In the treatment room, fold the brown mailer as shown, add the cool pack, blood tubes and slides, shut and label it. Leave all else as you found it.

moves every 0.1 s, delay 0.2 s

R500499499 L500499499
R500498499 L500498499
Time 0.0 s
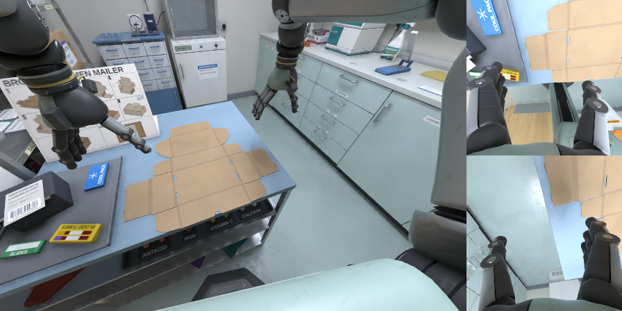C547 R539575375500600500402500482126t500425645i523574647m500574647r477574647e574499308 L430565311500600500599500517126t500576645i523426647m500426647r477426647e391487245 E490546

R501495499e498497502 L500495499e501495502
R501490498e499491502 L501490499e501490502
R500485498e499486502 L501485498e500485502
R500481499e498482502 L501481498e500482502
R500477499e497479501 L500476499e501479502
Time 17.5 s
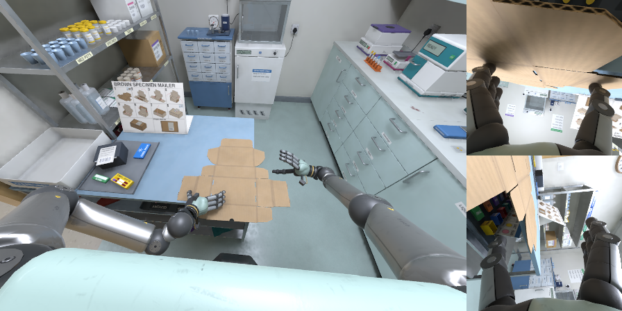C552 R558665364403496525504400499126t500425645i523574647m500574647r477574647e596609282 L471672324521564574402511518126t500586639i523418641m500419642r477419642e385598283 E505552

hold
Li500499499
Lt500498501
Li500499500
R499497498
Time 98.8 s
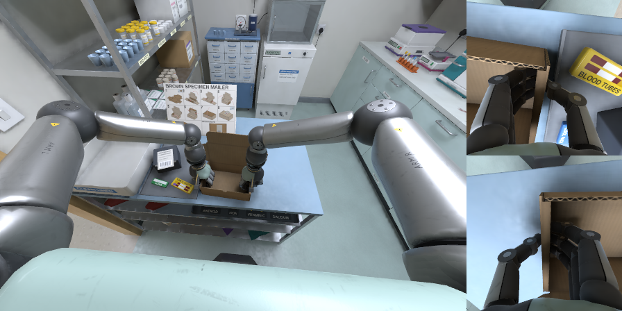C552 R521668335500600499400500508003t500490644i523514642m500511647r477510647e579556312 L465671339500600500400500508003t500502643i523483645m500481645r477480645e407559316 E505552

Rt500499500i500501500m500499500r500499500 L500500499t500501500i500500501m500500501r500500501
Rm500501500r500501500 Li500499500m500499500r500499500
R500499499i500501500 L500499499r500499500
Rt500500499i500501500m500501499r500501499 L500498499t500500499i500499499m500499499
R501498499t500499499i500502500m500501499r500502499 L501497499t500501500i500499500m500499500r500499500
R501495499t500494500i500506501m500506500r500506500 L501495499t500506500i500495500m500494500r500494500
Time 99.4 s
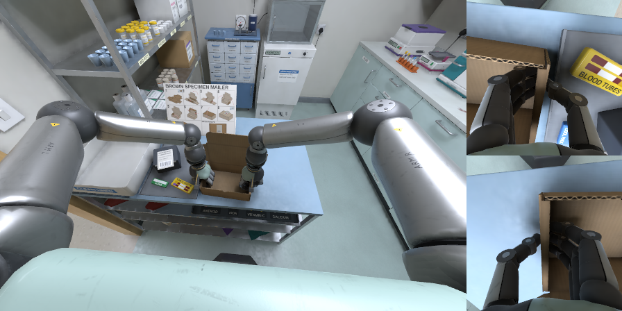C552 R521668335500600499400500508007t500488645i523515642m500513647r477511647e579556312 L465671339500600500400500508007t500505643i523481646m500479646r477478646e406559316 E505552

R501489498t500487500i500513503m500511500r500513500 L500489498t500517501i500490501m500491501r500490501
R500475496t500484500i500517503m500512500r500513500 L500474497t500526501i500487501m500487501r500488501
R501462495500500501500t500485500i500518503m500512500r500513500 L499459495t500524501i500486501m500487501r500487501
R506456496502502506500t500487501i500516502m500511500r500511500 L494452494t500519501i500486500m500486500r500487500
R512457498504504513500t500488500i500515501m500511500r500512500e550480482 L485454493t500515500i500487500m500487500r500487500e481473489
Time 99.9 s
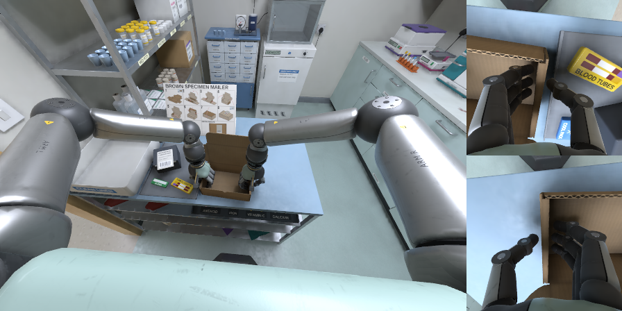C552 R521662334500600499400500509025t500479645i523526645m500522647r477521647e580553312 L465665339500600500400500508027t500517644i523473646m500472646r477470647e405556315 E505552

R519467502505506521500t500489500i500512500m500510500r500510500e570492468 L466468494t500513500i500487500m500487500r500487500e468480481
R524477504506507528500i500507500e581509454 L447484497t500512500i500489500m500489500r500489500e460490472
R526482506506508531500i500502500 L440494507i500494500m500494500r500494500e461497471
R526482507506508531500i500499500 L440497519i500498500m500498500e471499476
R526483507505507531500i500498500 L446499532i500501500m500501500r500501500e486499487
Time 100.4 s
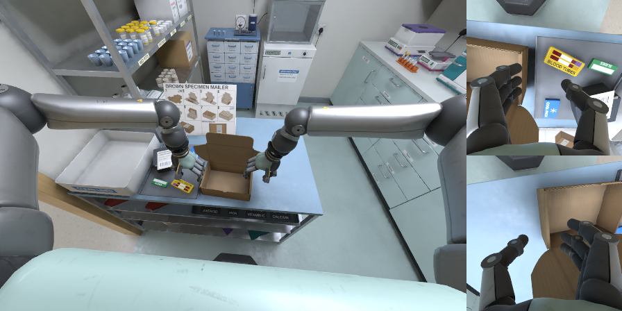C552 R527643335471595508406470515056t500463645i523546647m500536647r477536647e610547298 L450646337500600500400500508069t500540645i523454647m500453647r477451647e390545306 E505552

R525484507504506532500i500497500 L455500543i500502500m500502500r500502500e500500500
R526484508503506533500i500497500 L473501553i500503500m500503500r500503500e519502517
R526484508503506533500i500497500 L495502558500500500500i500503500m500503500r500503500e537501531
R526485508503505533500i500497500 L521505554i500503500m500503500r500503500
R524485507502503531500i500497500 L541506547m500503500r500503500
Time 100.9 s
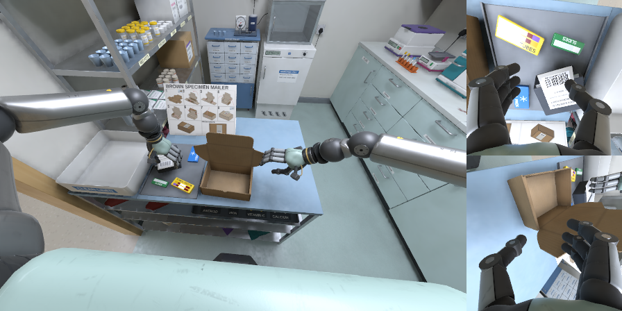C552 R539633340425563521440423521060t500460645i523544647m500538647r477538647e637558268 L425646357500600500400500508075t500545645i523453647m500452647r477451647e384545302 E505552

R515491503501502519500i500496500 L550507542m500503500r500503500
Ri500496500 L549505539r500503500
R498499499 L530502522r500503500
L509500506
hold
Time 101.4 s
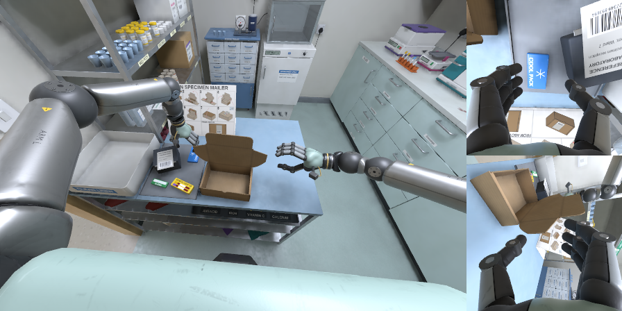C552 R548627343408528528478405521060t500460645i523540647m500538647r477538647e639566257 L444650382500600499400500508071t500545645i523456647m500456647r477455647e414550319 E505552

L497499498
hold
hold
L500500499
L498500499
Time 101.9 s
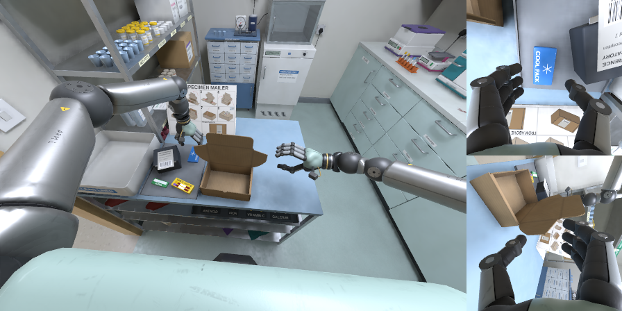C552 R548627343408528527478405521060t500460645i523538647m500538647r477538647e640566258 L447650384500600500400500508071t500545645i523456647m500456647r477456647e418551321 E505552

R498499499
hold
hold
hold
Rt500498501i500503501m500502501r500504500
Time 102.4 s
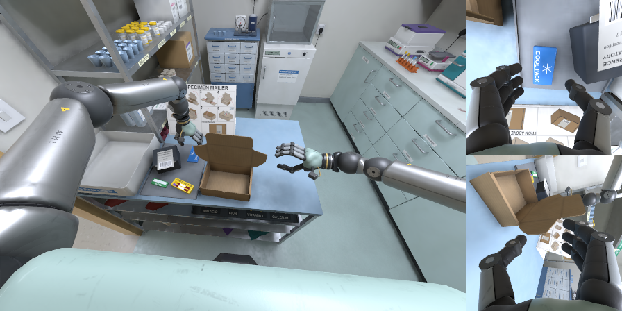C552 R548627343408528527478405521060t500460645i523538647m500538647r477538647e640566258 L446651384500600500400500508071t500545645i523456647m500456647r477456647e418551321 E505552

Rt500489503i500515501m500511502r500515501
Rt500479503i500541496m500523502r500544495
Rt500470501i500552488m500531500r500549491
Rt500472498i500544486m500527498r500547483
Rt500480497i500527486r500529485
Ri500515490
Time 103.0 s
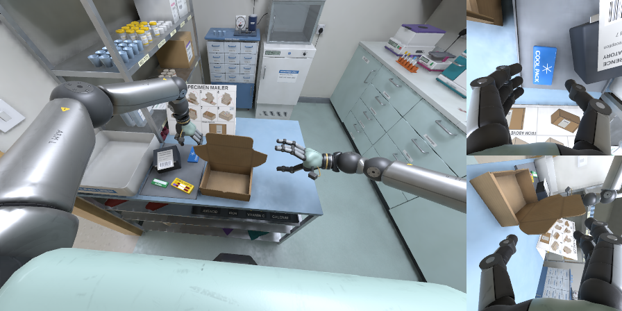C552 R548627343408528527478405521107t500439648i523581643m500563649r477580643e640566258 L446651384500600500400500508071t500545645i523456647m500456647r477456647e418551321 E505552

Ri500508493m500502499r500507495
Rt500499499i500505496r500503497
Rt500503500m500497500r500501499 L499509501t500504500i500497500m500497500r500497500
Rt500507500m500493500 L499526506
Rt500510500m500490500 L499539507t500503500
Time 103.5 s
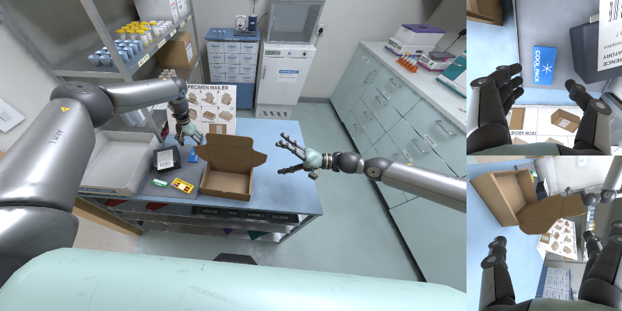C552 R548627343408528527478405521126t500425645i523602629m500574647r477602630e640566258 L446651385500600500400500508071t500545645i523456647m500456647r477456647e418551321 E505552

Rt500511500m500489500 L499542504
Rt500510499m500489499 L499535500
Rt500508499m500489499 L499525498
Rt500506500m500489500 L499514498
Rt500506500m500489500 L499505498
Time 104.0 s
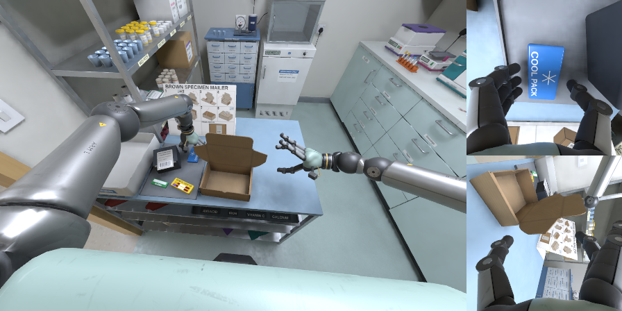C552 R548628343408528527478405521103t500438645i523603629m500559647r477600631e639566257 L446670387500600499400500508076t500548645i523453647m500454647r477454647e427564322 E505552

Rt500506500m500489500
Rt500508500m500488500 Lr500499500
Rt500509500m500488500 L499500498
Rt500509500m500488500
Rt500509500m500488500
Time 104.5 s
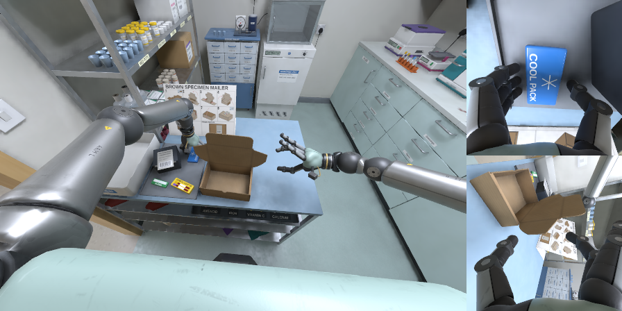C552 R548627343408528527478405521078t500446645i523603629m500542646r477600631e640566258 L446672387500600500400500508076t500548645i523453647m500454647r477453647e428567322 E505552

R498498498t500509500m500488500 Lr500499500
Rt500509499m500489500
Rt500509500m500495500
Rt500509500m500496500 Lm500499500
Rt500510500
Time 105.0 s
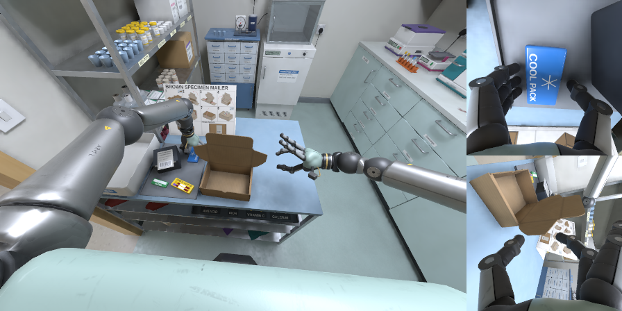C552 R548627343408528527478405521050t500458645i523603629m500526647r477600631e640566258 L446672387500600500400500508077t500548645i523453647m500453647r477453647e428567322 E505552

Rt500512500
Rt500506500 Lt500497500i500504500m500504500r500504500
Rt500508498i500499501m500486496r500501499 Lt500493500i500507500m500507500r500507500
Rt500502500i500500499m500499500r500502498 Lt500490500i500510500m500511500r500511500
Rt500504500 Lt500490500i500512500m500512500r500512500
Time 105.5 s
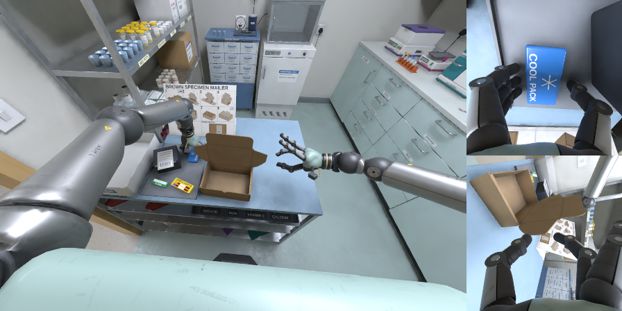C552 R548627343408528527478405521035t500470645i523603629m500523647r477600631e640566258 L446672387500600500400500508075t500547645i523455647m500454647r477454647e428567322 E505552

R498499499t500508498i500499501m500494498r500502498 Lt500489500i500511500m500512500r500512500
Rt500503500i500502498m500504501r500504496 Lt500498500i500501500m500501500r500501500
Lt500495500i500502500m500502500r500502500
Rr500504496 Lt500490498i500503499m500503499r500503499
Ri500504497r500503498 Lt500489498i500506499m500505499r500505499
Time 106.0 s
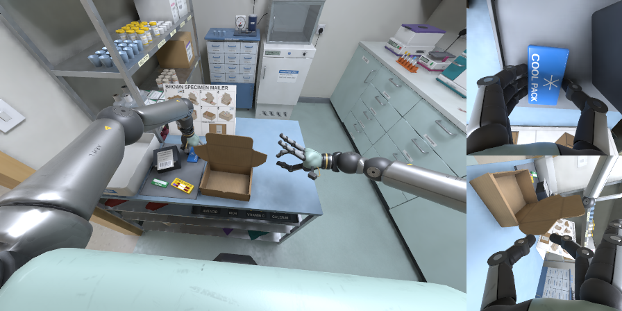C552 R547627343408528527478405521024t500476644i523600631m500518645r477599632e640566258 L446672387500600500400500508055t500538645i523465647m500465647r477465647e428566322 E505552

Lt500488498i500507499m500507499r500507499
Ri500503497r500504496 L499494498i500507499
Ri500501499r500502498 L499485498
L499471498
L499460497e489473502
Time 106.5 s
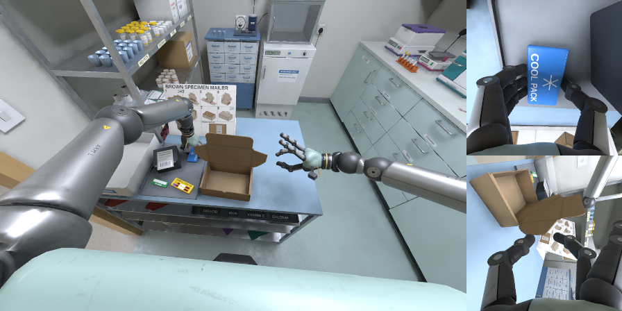C552 R547627343408528527478405521030t500475645i523603629m500523647r477601630e640566258 L446672387500600500400500508053t500536645i523466647m500465646r477465646e428566322 E505552

L499454498e491470501
L500453498
L500465498
L499484498
hold
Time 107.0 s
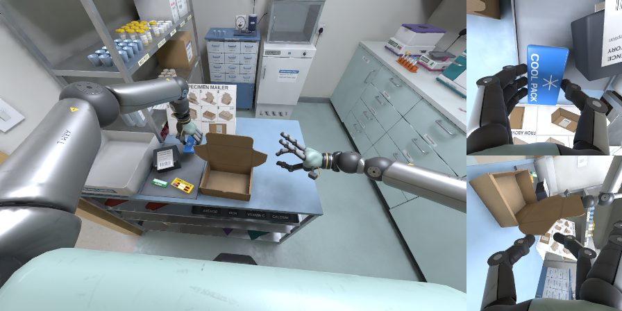C552 R547627343408528527478405521030t500475645i523603629m500523647r477603629e640566257 L446649387500600500400500508053t500536645i523466647m500465646r477465646e421552322 E505552

hold
hold
hold
hold
L499498497
hold
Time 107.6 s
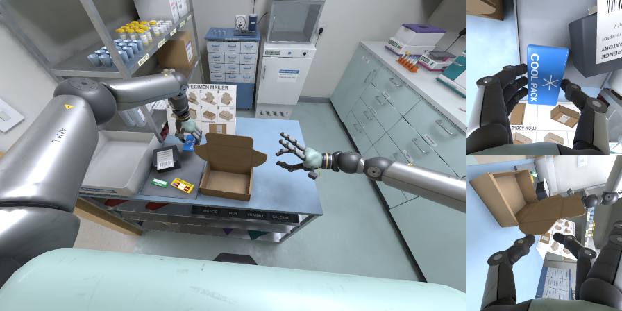C552 R547627343408528527478405521030t500475645i523603629m500523647r477603629e640566257 L446648387500600500400500508053t500536645i523466647m500465646r477465646e420549321 E505552

hold
L495499496
L477498481500501500500
L457497464
L448496454
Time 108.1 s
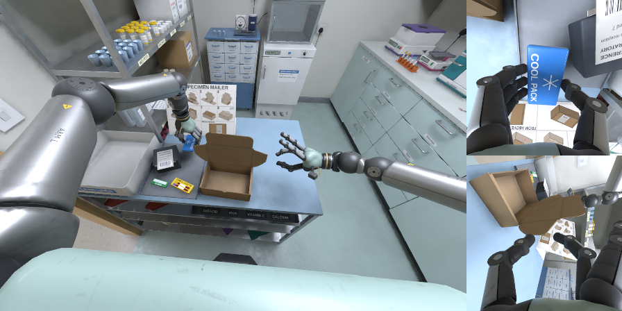C552 R547627343408528527478405521030t500475645i523603629m500523647r477603629e640566257 L445647386500600500400500508053t500536645i523466647m500465646r477465646e419549321 E505552

L453496450e442493467
L477497445500501500500e455493469
L503498441
L527499444499502500500
L543499451499502500500
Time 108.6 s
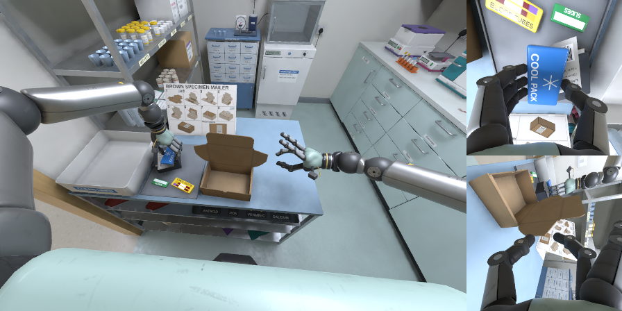C552 R548626343408528527477405521030t500475645i523603629m500523647r477603629e641566258 L426646363500600501400500509053t500537645i523466647m500465646r477465646e389545305 E505552

L554501463500502500500
L560503475e531500525
L564504486
L565504494500501500500
L567505498
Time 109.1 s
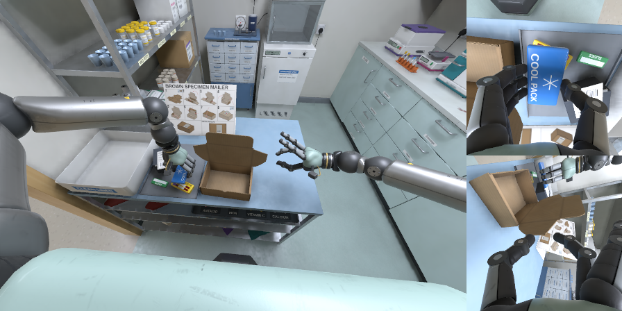C552 R548626343408528527478405521030t500475645i523603629m500523647r477603629e640565258 L445646341500600501401500512053t500537645i523466647m500465646r477465646e389545306 E505552

L566504499500501500500
L566504498500502499500e562501521
L562504498e561492516
L537502498
L512500499
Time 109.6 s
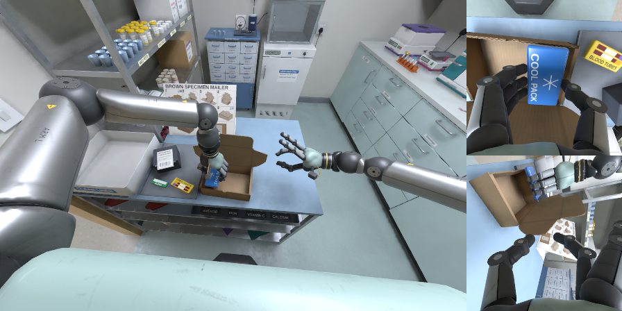C552 R547627343408528527478405521030t500475645i523603629m500523647r477603629e640566257 L484650338500600500401500514053t500537645i523466647m500465646r477465646e419548321 E505552

L498499499
hold
L498501500
L500510504
L500521507
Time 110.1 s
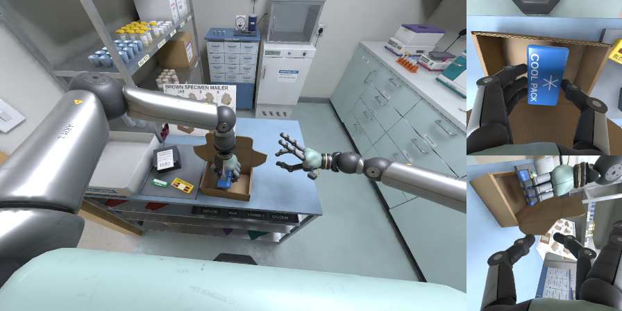C552 R547627343408528527478405521030t500475645i523603629m500523647r477603629e640566258 L494651338500600500401500515053t500537645i523466647m500465646r477465646e428547323 E505552

L499529506
L498533502
L498532499
L499528498
L499520498500500500500e507510500
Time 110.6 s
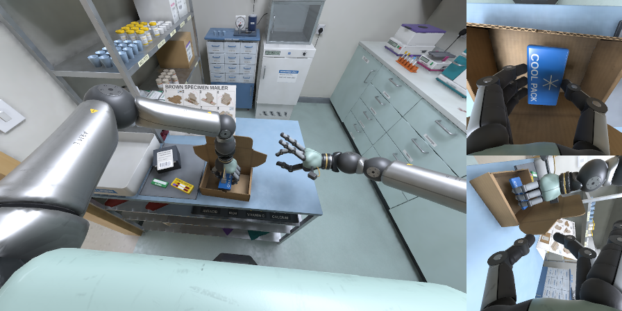C552 R547627343408528527478405521030t500475645i523603629m500523647r477603629e639566258 L494661340500600500401500515053t500537645i523466647m500465646r477465646e430555323 E505552

L499512499
L499505499
hold
L499499499
hold
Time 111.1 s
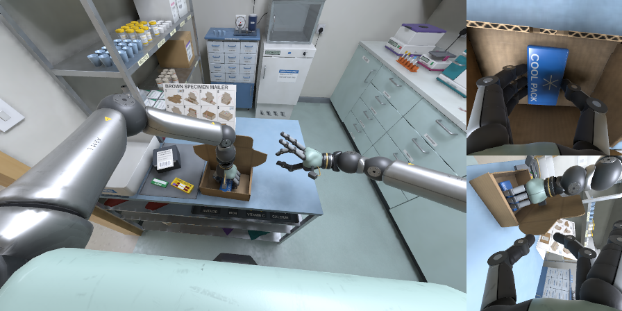C552 R547626343408528527478405521030t500475645i523603629m500523647r477603629e639565257 L494672340500600500401500514053t500537645i523466647m500465646r477465646e433560323 E505552

hold
hold
L499499500
hold
R499499499
hold
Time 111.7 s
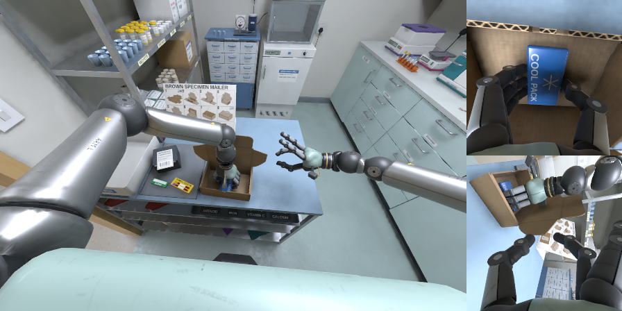C552 R547627343408528527478405521030t500475645i523603629m500523647r477603629e639566258 L494672340500600500401500514053t500537645i523466647m500465646r477465646e433560323 E505552

hold
L500499499t500494499i500503500m500503500r500503500
L501498498t500499500i500501500m500501500r500501500
Lt500501500i500499500m500499500r500499500
L500497499t500501500
L499495499t500501500i500499500m500499500r500499500
L499490499t500501500i500498500m500498500r500498500
L498475498t500505500i500495500m500495500r500495500
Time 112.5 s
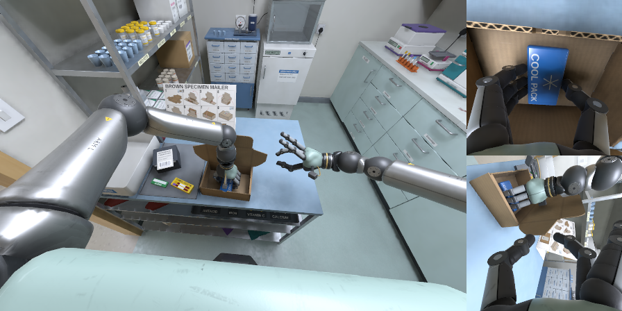C552 R547627343408528527478405521030t500475645i523603629m500523647r477603629e639566258 L494672340500600500401500514056t500538645i523464647m500464647r477464646e433560323 E505552

L499460496t500507500i500492500m500492500r500492500
L499452495r500494500
L498455495r500496500
L498471497
hold
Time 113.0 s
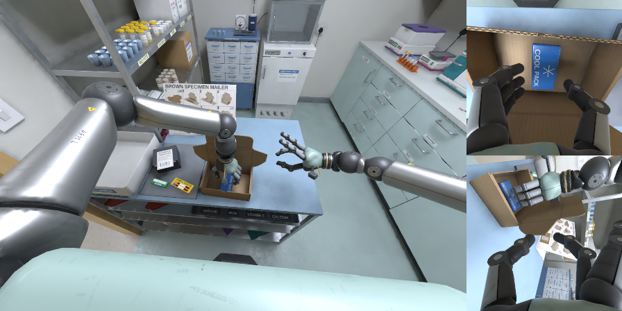C552 R547627343408528527478405521030t500475645i523603629m500523647r477603629e640566258 L494657339500600500401500515068t500543645i523458647m500458647r477458647e430551323 E505552

hold
hold
hold
hold
L483495494501489500500t500499500e485497497
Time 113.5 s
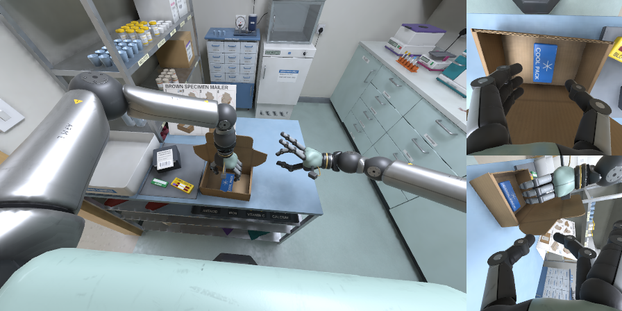C552 R547627343408528527478405521030t500475645i523603629m500523647r477603629e640566258 L494650339500600500401500515071t500545645i523456647m500456647r477456646e428547323 E505552

L465492491501477500500t500496500i500502500m500502500r500502500e467495493
L452494492500470500500t500499500i500501500m500501500
L447499494500466500500t500498500r500501500
L446503496500464500500t500494500i500504500m500504500r500504500
L448502497501464500500t500499500i500501500m500501500r500501500
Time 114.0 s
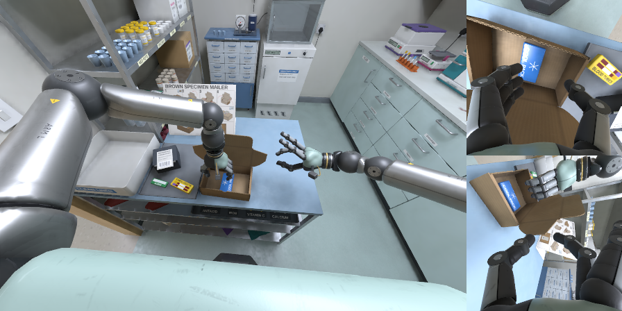C552 R547626343408528527478405521030t500475645i523603629m500523647r477603629e639566258 L482648337500600500401500486068t500543645i523457647m500457647r477457646e416546320 E505552

L448501497500464500500t500495500i500503500m500503500r500503500e457503477
L447502496500464500500t500502500i500500499m500501500r500499500e457502474
L448502496500465500500i500500499m500501500r500499500e462503473
L450502496500467500500i500499500m500499500r500499500e465504472
L468501498500479500500
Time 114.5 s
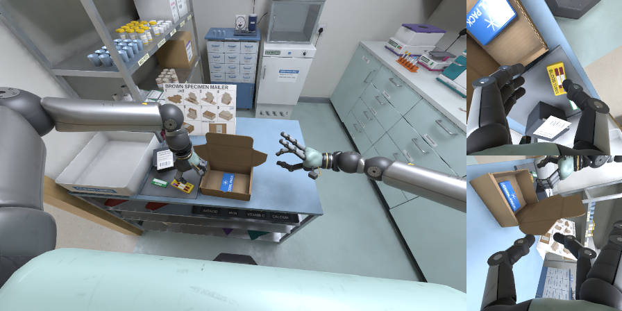C552 R548627343408528527478405521030t500475645i523603629m500523647r477603629e640566258 L454649335500600500431500427063t500540645i523460647m500459647r477460647e391549308 E505552

hold
hold
L502499499
L500502499
L498517501
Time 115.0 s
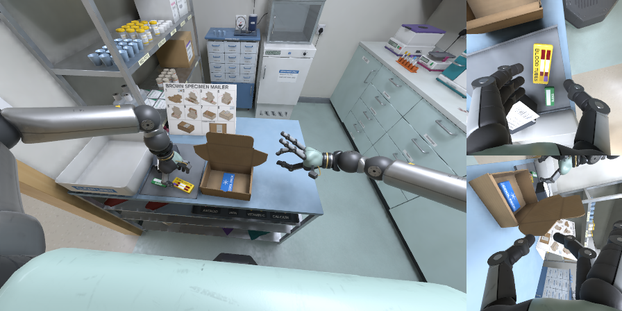C552 R548626343408528527477405521030t500475645i523603629m500523647r477603629e640565258 L440649335500600500458500409066t500542645i523458646m500459647r477459647e382549300 E505552

L496534503
L497542502
L499540501e509517507
L500530499
L500519499
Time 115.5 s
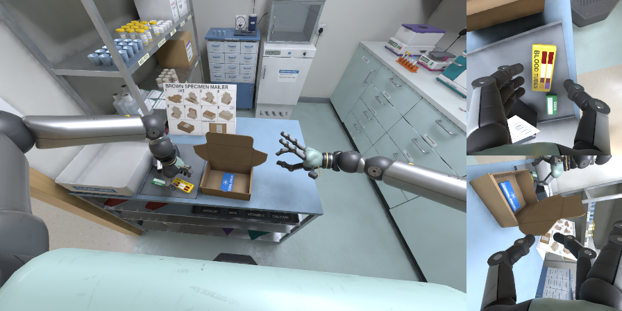C552 R548626343408528527478405521030t500475645i523603629m500523647r477603629e640565258 L439659336500600499458500409066t500542645i523458647m500459647r477459647e383556302 E505552

L500509498
L500502499
hold
hold
Lt500497500i500503500m500504500r500504500
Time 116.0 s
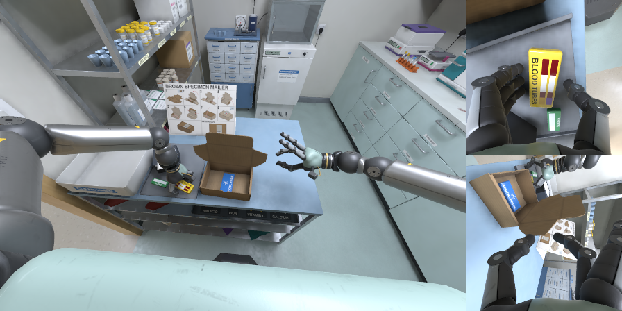C552 R548627343408528527478405521030t500475645i523603629m500523647r477603629e640566258 L439672336500600500457500409066t500542645i523459647m500459647r477459647e385560303 E505552

Lt500493500i500507500m500507500r500507500
Lt500490500i500510500m500510500r500510500
Lt500488500i500512500m500512500r500511500
Lt500488500i500512500m500512500r500512500
Lt500497500i500501500m500502500r500502500
Lt500494498i500502499m500502499r500502499
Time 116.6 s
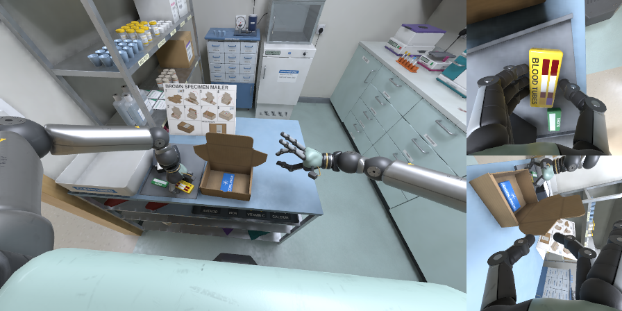C552 R548627343408528527478405521030t500475645i523603629m500523647r477603629e640566258 L439672336500600500457500409046t500533645i523469647m500469647r477469647e385560303 E505552

Lt500490497i500503499m500504499r500503499
L499495499t500489497i500505499r500505499
L499485499t500489497i500506499m500507499r500507499
L500473499t500490498
L500462499
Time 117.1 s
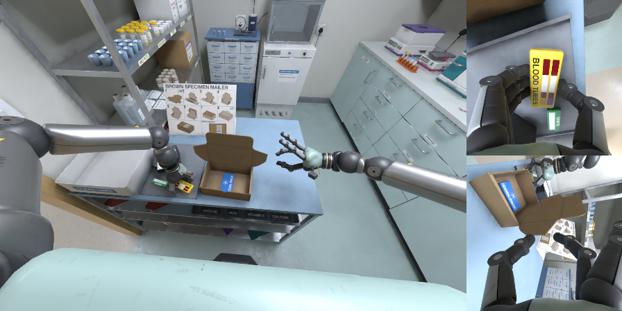C552 R548627343408528527478405521030t500475645i523603629m500523647r477603629e640566258 L439670336500600500458500409042t500530645i523470646m500470647r477471646e385560303 E505552

L500455499i500506499
L500454499e495478496
L500464499e498480498
L500483499e499490500
hold
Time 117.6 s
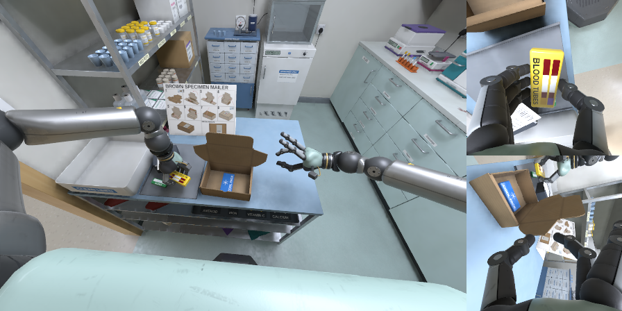C552 R548627343408528527478405521030t500475645i523603629m500523647r477603629e640566258 L440649336500600500457501410041t500530645i523471646m500471647r477471646e381551300 E505552

hold
hold
hold
L526500500500518500500
L553502502500535500500
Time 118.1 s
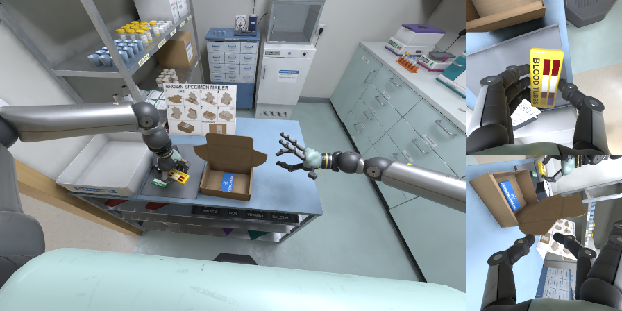C552 R548627343408528527478405521030t500475645i523603629m500523647r477603629e640566258 L439648336500600500457500410041t500530645i523471646m500471647r477471646e381549299 E505552

L566503504500542501500
L565502504500542500500e554497533
Re499501502 L564502503500543500500e557496528
L562502502500542500500e560496525
L562502502500542499500
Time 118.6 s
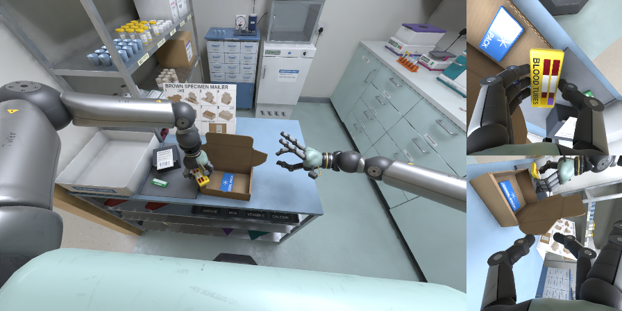C552 R547626343408528527478405521030t500475645i523603629m500523647r477603629e640565257 L464648337500600500415500447041t500530645i523471646m500471647r477471646e401548314 E505552

L557503502500539500500
L536501501500524500500
L512499500500509499500
hold
L496499499
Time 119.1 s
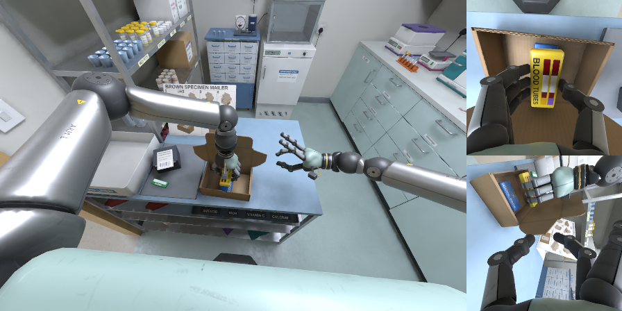C552 R547627343408528527478405521030t500475645i523603629m500523647r477603629e639565258 L494651339499600500401499514041t500530645i523471646m500471647r477471646e429547323 E505552

hold
hold
L500514502
L499529505
L498536503
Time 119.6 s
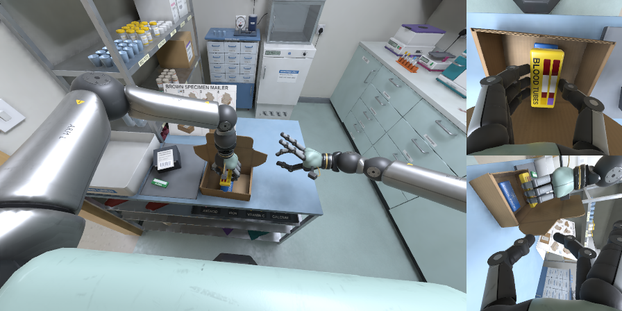C552 R547627343408528527478405521030t500475645i523603629m500523647r477603629e640565258 L495651339500600500401500514041t500530645i523471646m500471647r477471646e429547323 E505552

L499535501e510521501
L498527499e509516501
L499516499501500500500e505511500
L499506498e502505500
hold
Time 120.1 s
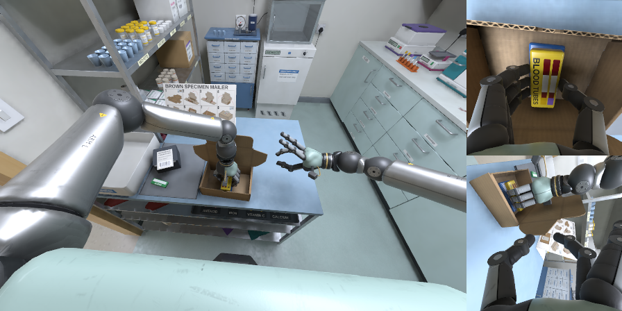C552 R547626343408528527478405521030t500475645i523603629m500523647r477603629e640565258 L494668341500600500401500514041t500530645i523471646m500471647r477471646e432557323 E505552

hold
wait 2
L499499500t500492498i500504499m500504499r500504499
L499498500t500497500i500501500m500501500r500501500
Lt500501500i500499500m500499500r500499500
L499497499
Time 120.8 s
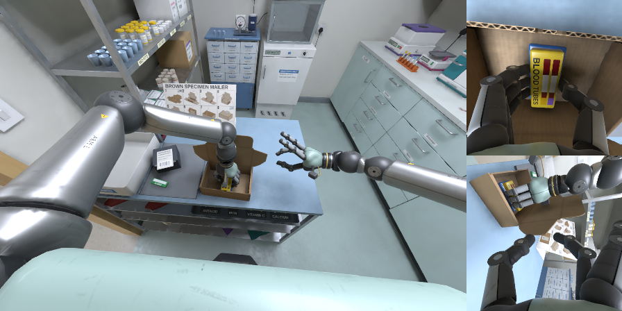C552 R547626343408528527478405521030t500475645i523603629m500523647r477603629e640565258 L494669341500600500401500514041t500531645i523471646m500471647r477471646e433558323 E505552

L499495498t500501500i500499500m500499500r500499500
L499490498t500501500i500499500m500499500r500499500
L499476497t500503500i500497500m500497500r500497500
L498462496t500507500i500493500m500493500r500493500
L491456495t500510500i500490500m500490500r500490500
